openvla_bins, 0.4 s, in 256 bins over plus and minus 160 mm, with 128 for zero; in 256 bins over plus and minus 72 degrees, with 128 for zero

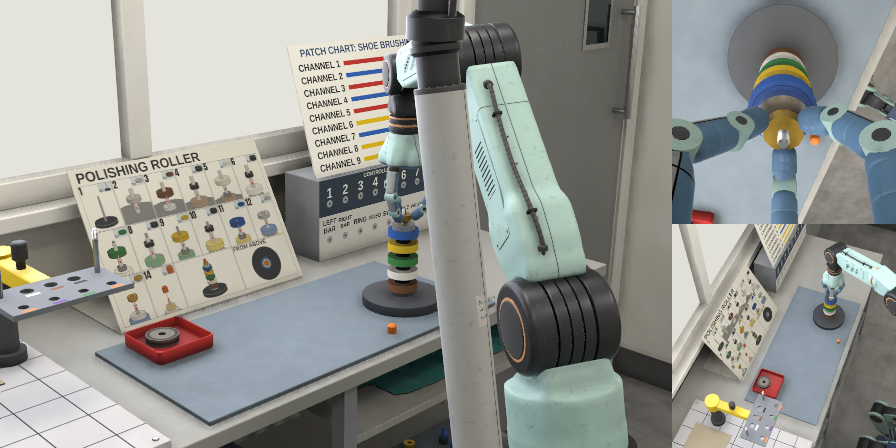R 124 -21 1679, 0 96 29, 45 25 -86, 23, tips 0 -20 146, 17 10 146, -16 10 146. Base. Camera 1457, 0 -96 -29

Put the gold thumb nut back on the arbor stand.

129 128 128 127 65 109 56 128 122 129 132 130 129 123 132 129 128 128 128
